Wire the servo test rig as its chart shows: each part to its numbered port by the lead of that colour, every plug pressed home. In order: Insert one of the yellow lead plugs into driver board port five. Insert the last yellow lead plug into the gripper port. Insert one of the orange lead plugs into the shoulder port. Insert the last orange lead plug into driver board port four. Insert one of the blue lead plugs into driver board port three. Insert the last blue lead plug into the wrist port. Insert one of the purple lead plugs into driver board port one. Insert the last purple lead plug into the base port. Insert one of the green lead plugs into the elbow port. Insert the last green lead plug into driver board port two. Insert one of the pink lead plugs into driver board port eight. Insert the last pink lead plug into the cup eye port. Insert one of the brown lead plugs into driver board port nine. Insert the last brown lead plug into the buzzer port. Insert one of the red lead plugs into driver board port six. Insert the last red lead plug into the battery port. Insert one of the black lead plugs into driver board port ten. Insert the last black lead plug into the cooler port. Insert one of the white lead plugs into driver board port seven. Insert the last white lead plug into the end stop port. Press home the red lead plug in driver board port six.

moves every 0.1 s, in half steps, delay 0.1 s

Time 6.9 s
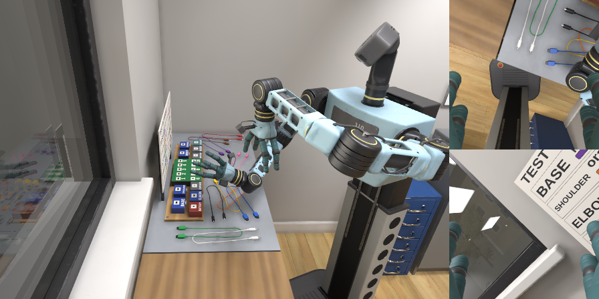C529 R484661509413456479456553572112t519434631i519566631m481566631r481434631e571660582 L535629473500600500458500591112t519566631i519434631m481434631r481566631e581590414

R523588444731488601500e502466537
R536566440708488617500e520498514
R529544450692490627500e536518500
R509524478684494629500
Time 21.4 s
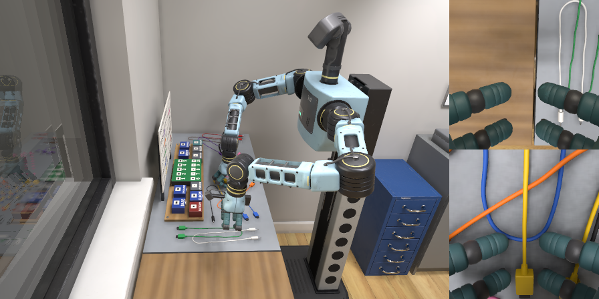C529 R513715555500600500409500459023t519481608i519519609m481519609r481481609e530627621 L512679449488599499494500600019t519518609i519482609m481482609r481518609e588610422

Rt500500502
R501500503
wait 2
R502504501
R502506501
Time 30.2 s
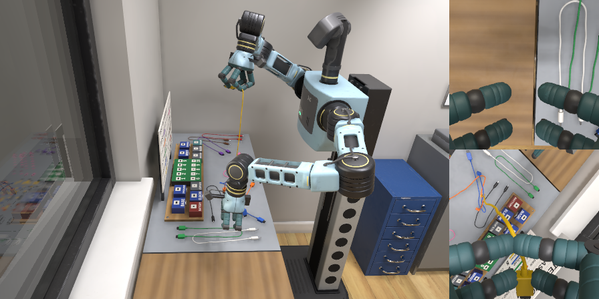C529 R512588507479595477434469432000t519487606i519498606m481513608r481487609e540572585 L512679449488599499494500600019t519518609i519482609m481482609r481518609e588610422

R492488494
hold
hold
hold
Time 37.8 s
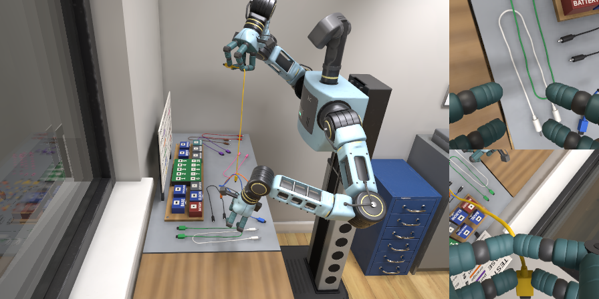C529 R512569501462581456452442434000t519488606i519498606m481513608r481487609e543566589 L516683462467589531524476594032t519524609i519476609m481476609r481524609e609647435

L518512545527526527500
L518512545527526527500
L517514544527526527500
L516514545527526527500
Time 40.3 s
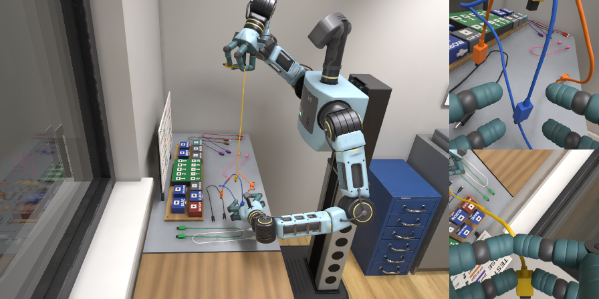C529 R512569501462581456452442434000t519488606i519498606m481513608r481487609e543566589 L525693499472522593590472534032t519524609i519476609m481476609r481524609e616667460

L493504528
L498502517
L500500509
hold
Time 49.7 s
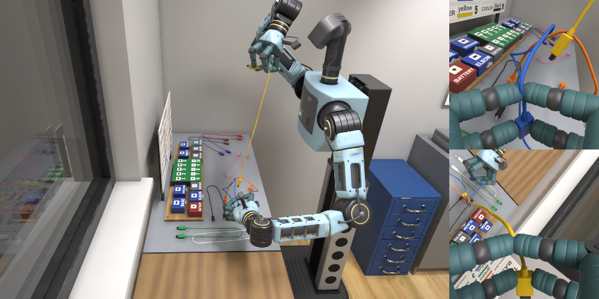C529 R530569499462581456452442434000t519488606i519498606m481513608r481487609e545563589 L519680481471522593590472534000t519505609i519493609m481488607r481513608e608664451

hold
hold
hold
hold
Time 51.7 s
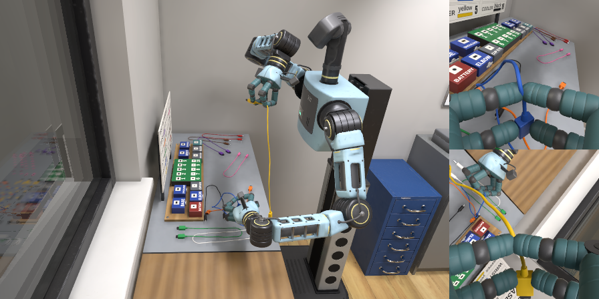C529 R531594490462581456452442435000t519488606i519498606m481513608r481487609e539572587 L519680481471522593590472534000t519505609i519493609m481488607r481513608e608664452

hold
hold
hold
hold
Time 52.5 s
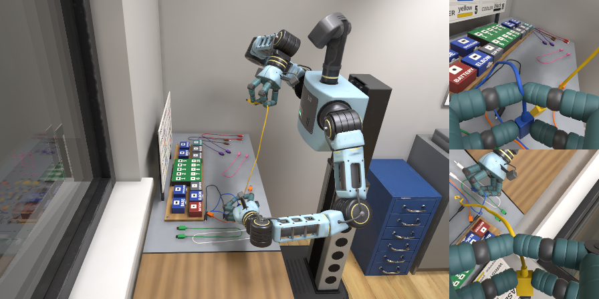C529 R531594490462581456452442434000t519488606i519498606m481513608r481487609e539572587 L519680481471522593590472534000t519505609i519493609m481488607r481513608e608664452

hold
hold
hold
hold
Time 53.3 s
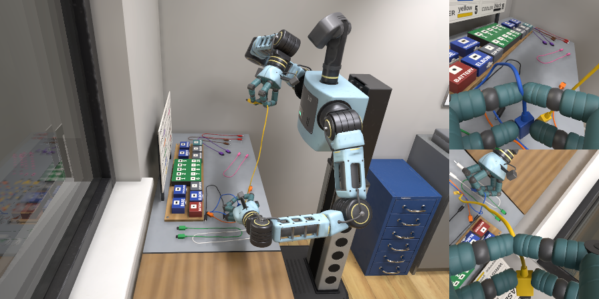C529 R531594490462581456452442434000t519488606i519498606m481513608r481487609e539572587 L519680481471522593590472534000t519505609i519493609m481488607r481513608e608664452

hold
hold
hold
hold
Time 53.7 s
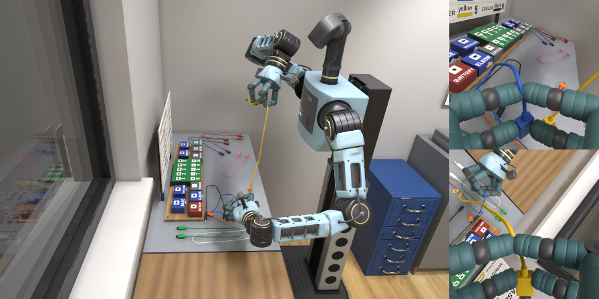C529 R531594490462581456452442434000t519488606i519498606m481513608r481487609e539572587 L519680481471522593590472534000t519505609i519493609m481488607r481513608e608664452

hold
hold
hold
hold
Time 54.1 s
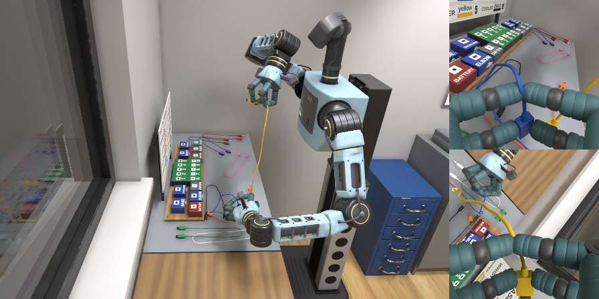C529 R531594490462581456452442434000t519488606i519498606m481513608r481487609e539572587 L519680481471522593590472534000t519505609i519493609m481488607r481513608e608664452

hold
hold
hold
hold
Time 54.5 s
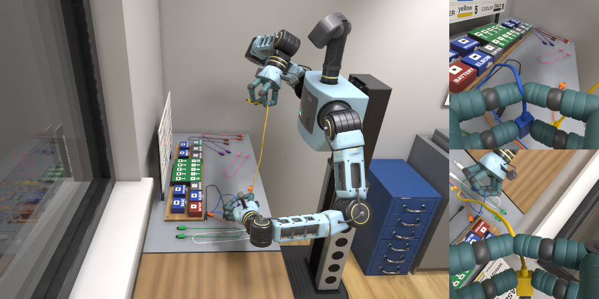C529 R531594490462581456452442434000t519488606i519498606m481513608r481487609e539572587 L519680481471522593590472534000t519505609i519493609m481488607r481513608e608664452

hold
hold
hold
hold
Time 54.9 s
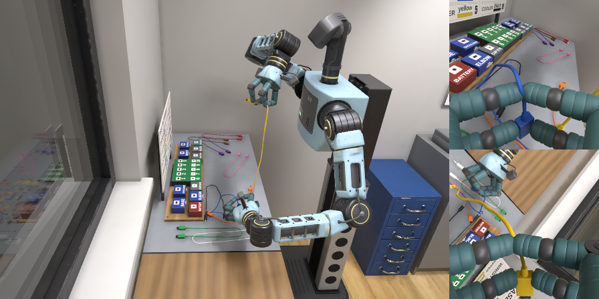C529 R531594490462581456452442434000t519488606i519498606m481513608r481487609e539572587 L519680481471522593590472534000t519505609i519493609m481488607r481513608e608664452

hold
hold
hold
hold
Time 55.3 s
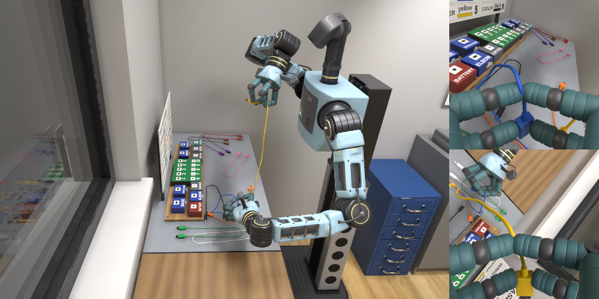C529 R531594490462581456452442434000t519488606i519498606m481513608r481487609e539572587 L519680481471522593590472534000t519505609i519493609m481488607r481513608e608664452

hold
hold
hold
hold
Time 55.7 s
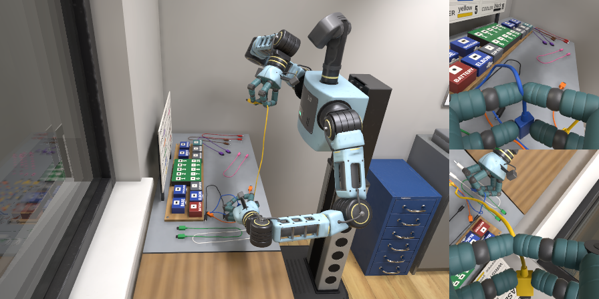C529 R531594490462581456452442434000t519488606i519498606m481513608r481487609e539572587 L519680481471522593590472534000t519505609i519493609m481488607r481513608e608664452

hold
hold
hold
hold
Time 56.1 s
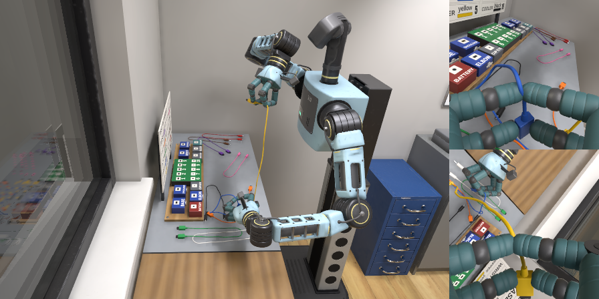C529 R531594490462581456452442434000t519488606i519498606m481513608r481487609e539572587 L519680481471522593590472534000t519505609i519493609m481488607r481513608e608664452

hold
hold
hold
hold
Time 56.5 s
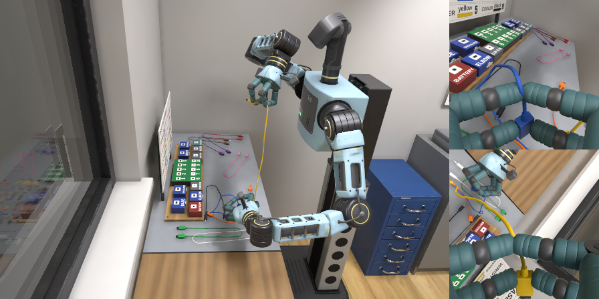C529 R531594490462581456452442434000t519488606i519498606m481513608r481487609e539572587 L519680481471522593590472534000t519505609i519493609m481488607r481513608e608664452

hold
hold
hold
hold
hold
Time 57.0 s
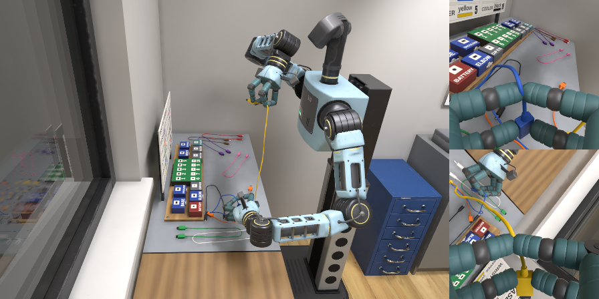C529 R531594490462581456452442434000t519488606i519498606m481513608r481487609e539572587 L519680481471522593590472534000t519505609i519493609m481488607r481513608e608664452

R498502523499500502500
R494504544
R487508567500502504500
R484508579502502505500
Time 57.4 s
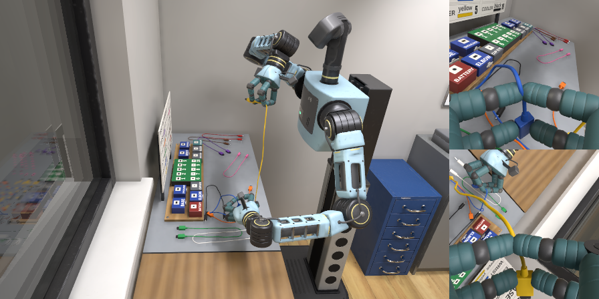C529 R530595494461581455453441435000t519488606i519498606m481513608r481487609e538572590 L519680481471522593590472534000t519505609i519493609m481488607r481513608e608664452

R481510589501502507500
R481510593501502507500
R481512598501504507500e490512589
R481512598502504505500e497514589
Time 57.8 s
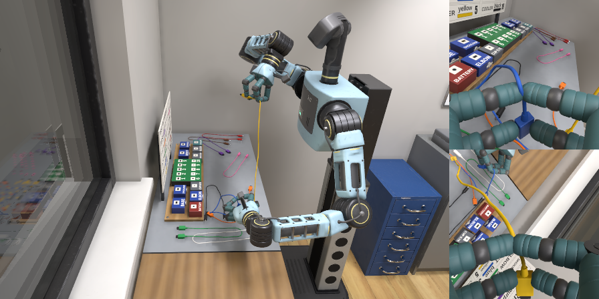C529 R526597510457579455455439436000t519488606i519498606m481513608r481487609e534574604 L519680481471522593590472534000t519505609i519493609m481488607r481513608e608664452

R481512593502504505500e500516587
R482512587502502505500
R485510577502502505500
R488510565503502504500
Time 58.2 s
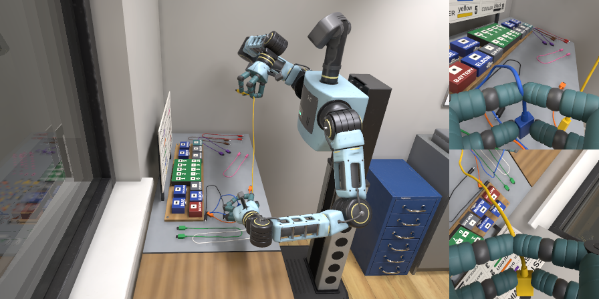C529 R523599526453577456456437436000t519488606i519498606m481513608r481487609e534577620 L519679481471522593590472534000t519505609i519493609m481488607r481513608e608664452

R492514543
R497522521
R499534506
R501546503
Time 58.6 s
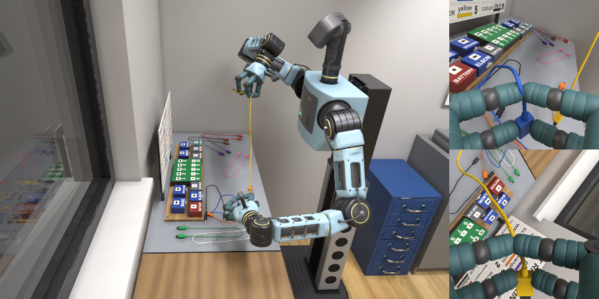C529 R521602533452576457456437436000t519488606i519498606m481513608r481487609e534581628 L519679481471522593590472534000t519505609i519493609m481488607r481513608e608663452

R499562506
R493576510
R477594524e499546530
R459606538496502498500e505562554
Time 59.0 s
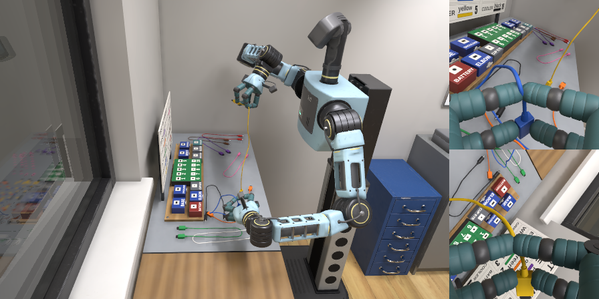C529 R520614533452577457456437436000t519488606i519498606m481513608r481487609e533586630 L519680481471522593590472534000t519505609i519493609m481488607r481513608e608663451

R445604549481508493500e519580576
R439592553462514486500e536594595
R439574553448520479500i500487487e553590601
R442560552440522473500r500521482
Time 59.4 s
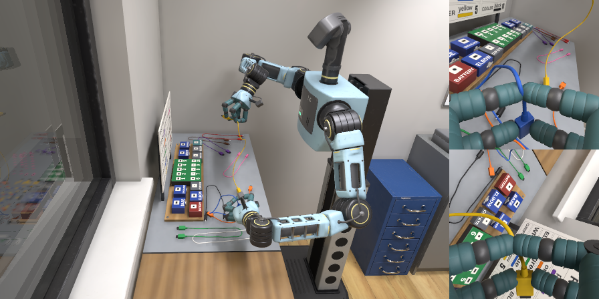C529 R510632541454573449449431448000t519488606i519498605m481513608r481487609e536599642 L519680481471523593590472534000t519505609i519493609m481488607r481513608e608664451

R442550550437522469500
R441544549437522469500
R439540548438522468500
R438540550440524468500
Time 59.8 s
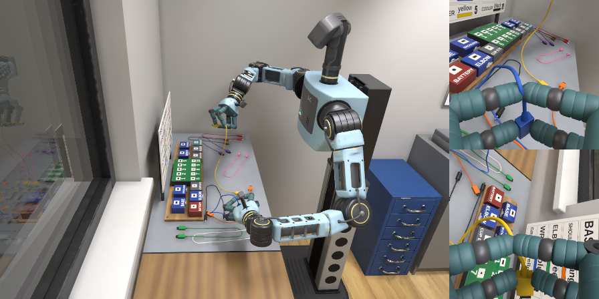C529 R499641549458558430431430483000t519488606i519498605m481513608r481488609e547612657 L519679481471523593590472534000t519505609i519493609m481488607r481513608e608664451

R435542551440526468500
R434544554442530468500
R432546558444536468500i500486486
R430548557448540470500e517524506
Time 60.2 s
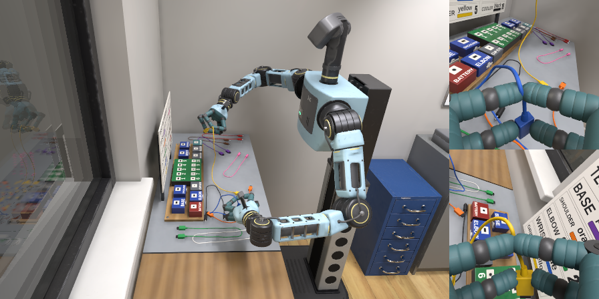C529 R487648557456539419418446519000t519487606i519498606m481513608r481488609e556619663 L519679481471523593590472534000t519505609i519493609m481488607r481513608e608664451

R437548552456538476500e504512500
R444544546464536483500e487480496
R451540541471536486500e479472492
R457532539476534490500e478478490
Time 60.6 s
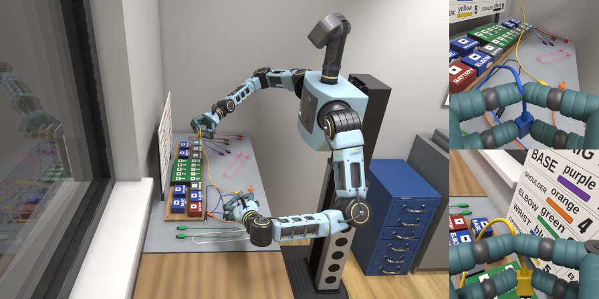C529 R476656566442525422419468549000t519487606i519498606m481513608r481488609e557621664 L519679481471523593590472534000t519505609i519493609m481488607r481513608e608664451

R460534536479536492500
R460538536478542494500
R455544538478550496500
R454552540477560498500
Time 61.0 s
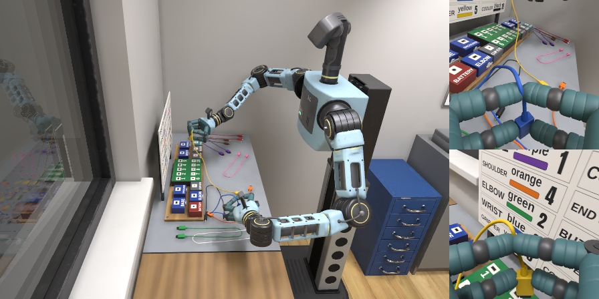C529 R468662573427518435432480571000t519487606i519498606m481513608r481488609e554619662 L519679481471523593590472534000t519505609i519493609m481488607r481513608e608664451

R454556540477566502500
R457560537479570503500
R461566534479568506500
R465576532480566508500e464576418
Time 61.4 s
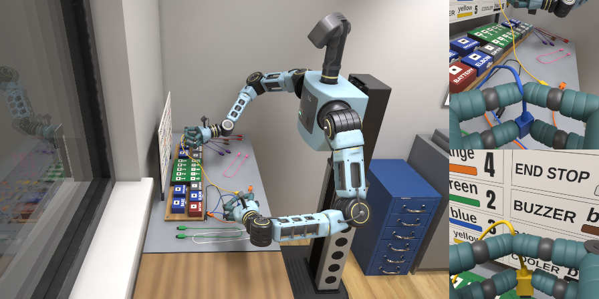C529 R458672581407510466465492593000t519487606i519498606m481513608r481488609e548626655 L519679481471523593590472534000t519505609i519493609m481488607r481513608e608664451

R470582525485556508500e471576413
R478578514490536506500e481562424
R487562505e492542447
R496538500
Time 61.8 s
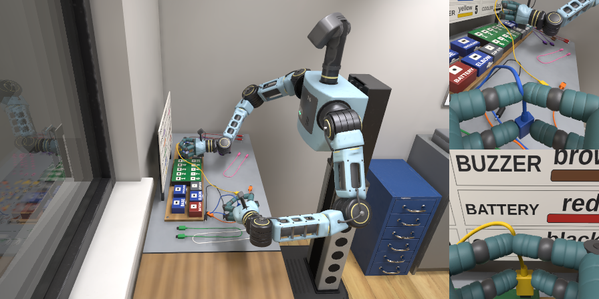C529 R452687586400504494494499600000t519487607i519498606m481513608r481488609e544638642 L519680481471523593590472534000t519505609i519493609m481488607r481513608e608664451

hold
hold
hold
hold
hold
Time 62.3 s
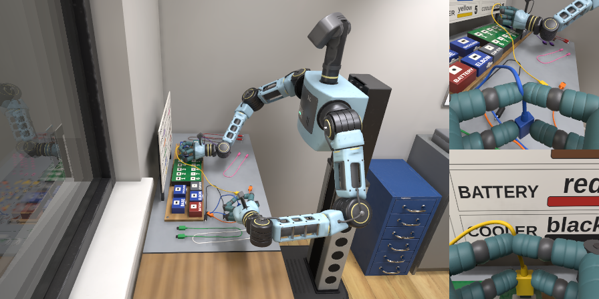C529 R452690586400504495495500600000t519487607i519498606m481513608r481488609e543641638 L519679481471523593590472534000t519505609i519493609m481488607r481513608e608664451

R500498500
R498496499
hold
hold
hold
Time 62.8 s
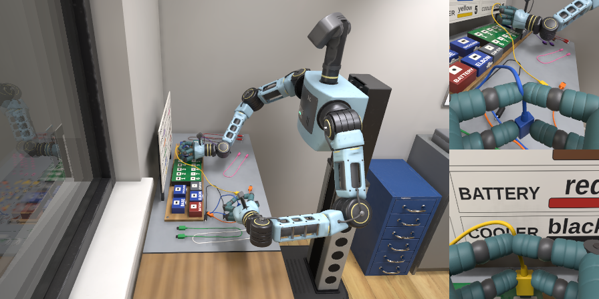C529 R452690586400504495495500600000t519487607i519498606m481513608r481488609e543641638 L519679481471523593590472534000t519505609i519493609m481488607r481513608e608664451

R504504502496496494500
R505508503493494488500
R505508504493496488500
R503506504
R502506501
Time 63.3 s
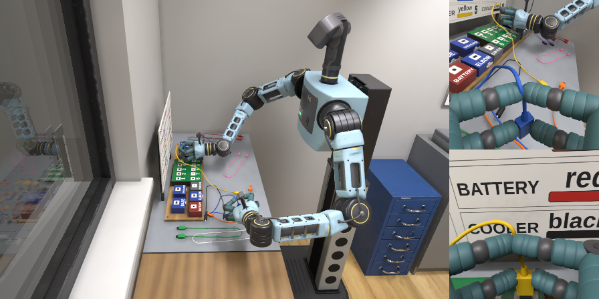C529 R452691586401509493493503600000t519487607i519498606m481513608r481488609e544640640 L519679481471522593590472534000t519505609i519493609m481488607r481513608e608664451

R502508501
R502510501
R502512501
hold
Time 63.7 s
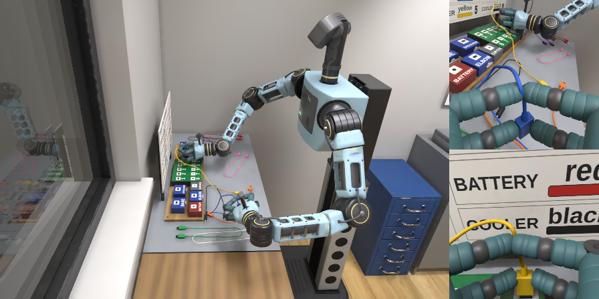C529 R452692586401510492493504600000t519487607i519498606m481513608r481488609e544641639 L519679481471522593590472534000t519505609i519493609m481488607r481513608e608664451

hold
hold
R500510500
R502514501
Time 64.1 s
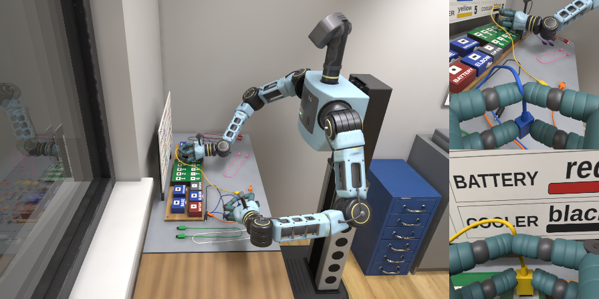C529 R452693586401510493493504600000t519487607i519498606m481513608r481488609e544641639 L519679481471522593590472534000t519505609i519493609m481488607r481513608e608664451

R502518501
R502518501
R502520501
R502518501
